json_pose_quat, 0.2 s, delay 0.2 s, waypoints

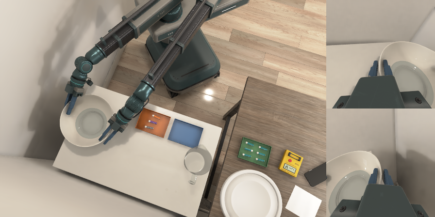R 332 -846 74, 52 -71 -47, -85 -42 -30, 17. L 537 -743 72, 26 -84 -48, -86 -43 28, 16. Camera 786 -556 1203, -23 11 -97, 43 90 0
{"right": {"position": [0.332, -0.846, 0.074], "rotation": [0.150, 0.687, -0.515, 0.490], "gripper": 0.017}, "left": {"position": [0.537, -0.743, 0.072], "rotation": [0.364, 0.768, -0.390, 0.354], "gripper": 0.016}}

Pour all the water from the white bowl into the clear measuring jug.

{"right": {"position": [0.334, -0.853, 0.089], "rotation": [0.154, 0.689, -0.515, 0.487], "gripper": 0.000}, "left": {"position": [0.542, -0.745, 0.082], "rotation": [0.369, 0.766, -0.391, 0.352], "gripper": 0.000}}
